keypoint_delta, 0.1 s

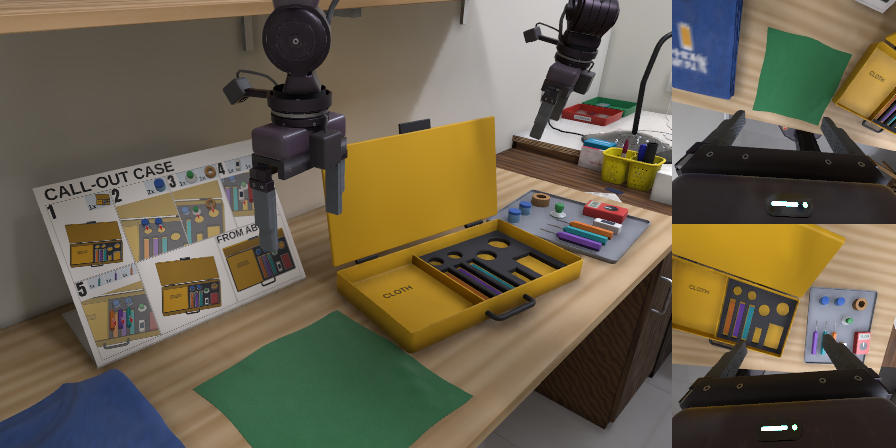R 410 279 1023, -14 97 19, 57 -8 82, 110. L -38 276 575, 0 100 0, 59 0 80, 110. Base. Camera 1365, 0 44 90, 100 0 0

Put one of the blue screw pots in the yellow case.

R514501499498498494515509481 L500500500 B500500500
